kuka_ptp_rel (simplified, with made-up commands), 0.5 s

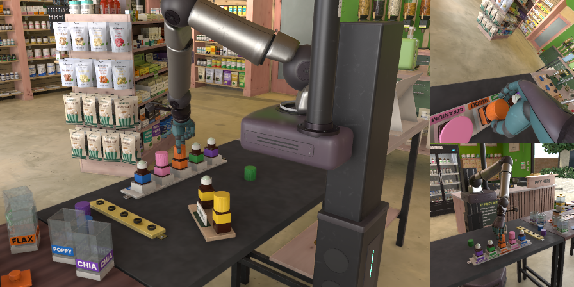R joints -31 65 -38 99 0 6 67, 578 -61 112, -1 0 -100, 65 -76 -1, 49, tips 15 15 124, 24 79 126, 6 79 126, -10 40 66, -21 39 60. Torso joints 832. Base. Camera -442 946 582, 62 -73 -30, -76 -65 0

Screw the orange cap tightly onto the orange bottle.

PTP_REL {A1 27.70, A2 -4.98, A3 17.91, A4 -1.69, A5 -54.73, A6 -23.65, A7 -14.24}
GRIP(49.2)
SET_torso({t1 1.2})
